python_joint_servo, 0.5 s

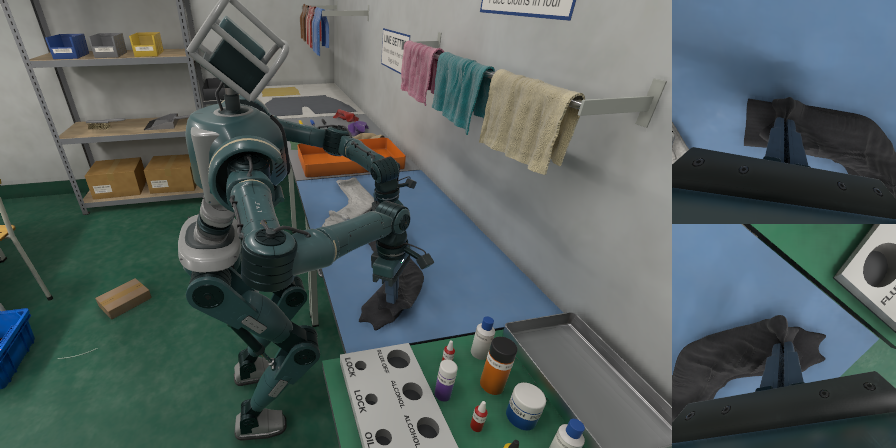R joints 88 91 -96 122 -99 82 -105, 343 -414 856, 6 -7 -100, -68 -74 1, 4. L joints 78 -12 -84 71 67 -93 86, 440 -146 853, 17 1 -99, 7 -100 0, 3. Torso joints 328. Base. Camera 56 -1054 1472, 20 83 -52, 97 -23 0
right.servo_j([1.539, 1.582, -1.680, 2.127, -1.732, 1.437, -1.837])
right.gripper.move(0.004)
left.servo_j([1.364, -0.209, -1.474, 1.238, 1.164, -1.620, 1.493])
left.gripper.move(0.003)
torso.move(0.328)
base.move(0.000, 0.000, 0.000)

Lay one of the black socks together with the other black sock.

right.servo_j([1.470, 1.616, -1.728, 2.187, -1.806, 1.349, -1.791])
right.gripper.move(0.005)
left.servo_j([1.301, -0.171, -1.518, 1.332, 1.120, -1.598, 1.558])
left.gripper.move(0.005)
